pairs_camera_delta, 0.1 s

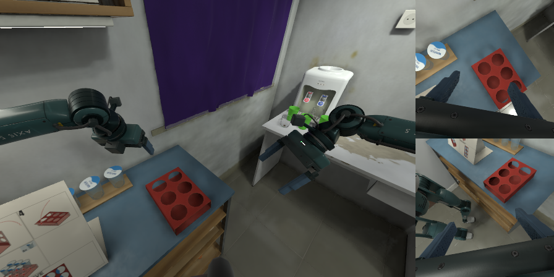R 182 93 441, -69 64 33, -15 -58 80, 110. L -228 36 500, 3 46 89, 100 4 -6, 90. Base. Camera 1387, 0 -81 -59

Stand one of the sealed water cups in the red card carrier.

R: position x=+0 y=+0 z=+1 rotation rx=-0.1 ry=+0.0 rz=-0.1 | L: position x=+0 y=+0 z=+0 | base forward=-5 left=+9 turn_left=-1.3
